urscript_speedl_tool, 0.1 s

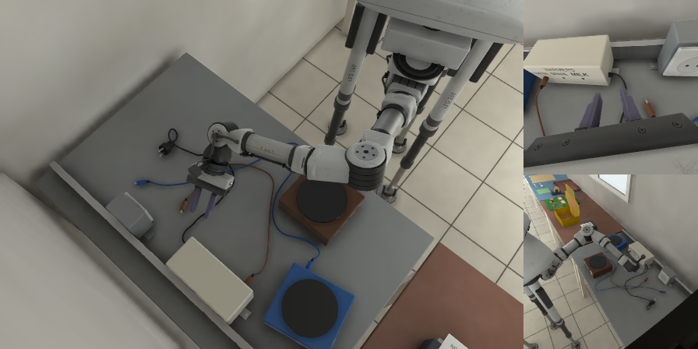R -172 1155 393, -31 65 -69, -91 0 41, 32. Base. Camera 1247, -1 92 40, 100 1 0

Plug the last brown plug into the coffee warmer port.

speedl(in_tool([-0.075, 0.181, -0.051, 0.23, 0.01, -0.13]), a=5)
rq_move(180)
set_base([0.000, 0.000, 0.00])
